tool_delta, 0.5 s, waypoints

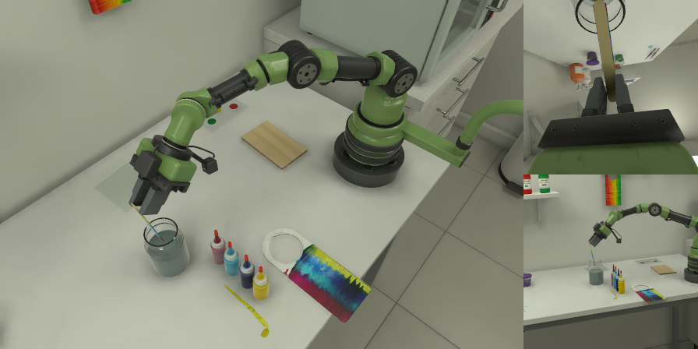R -201 553 401, -47 71 -53, 75 0 -66, 17. Camera 775, 0 76 64, 100 0 0

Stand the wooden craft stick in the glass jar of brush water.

R560500552501500501497
